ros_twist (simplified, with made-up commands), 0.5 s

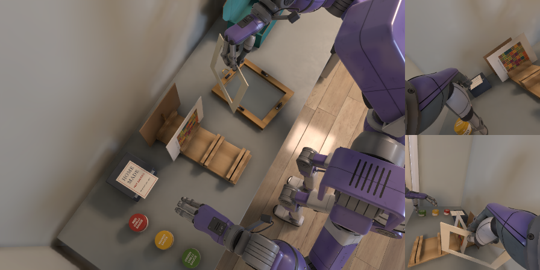R 512 11 1089, -13 45 -88, 64 72 27, 0, tips 15 41 124, 25 52 126, 5 53 125, -10 33 65. L 398 412 954, 42 0 -91, -91 0 -42, 96, tips 15 12 123, 21 -106 124, 4 -106 125, -13 -107 122. Base. Camera 336 469 1806, 19 -29 -94, -86 -51 -2

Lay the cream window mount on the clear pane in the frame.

right_twist: {linear: {x: -0.110, y: -0.153, z: -0.112}, angular: {x: 0.35, y: -0.31, z: 0.34}}
right_gripper: {position: 0.000}
right_thumb: {thumb_x: 0.000, thumb_y: 0.000, thumb_z: 0.000}
right_index: {index_x: 0.000, index_y: 0.000, index_z: 0.000}
right_middle: {middle_x: 0.000, middle_y: 0.000, middle_z: 0.000}
right_ring: {ring_x: 0.000, ring_y: 0.000, ring_z: 0.000}
left_twist: {linear: {x: 0.000, y: 0.000, z: 0.000}, angular: {x: 0.00, y: 0.00, z: 0.00}}
left_gripper: {position: 0.096}
left_thumb: {thumb_x: 0.000, thumb_y: 0.000, thumb_z: 0.000}
left_index: {index_x: 0.000, index_y: 0.000, index_z: 0.000}
left_middle: {middle_x: 0.000, middle_y: 0.000, middle_z: 0.000}
left_ring: {ring_x: 0.000, ring_y: 0.000, ring_z: 0.000}
cmd_vel: {linear: {x: 0.000, y: 0.000}, angular: {z: 0.000}}
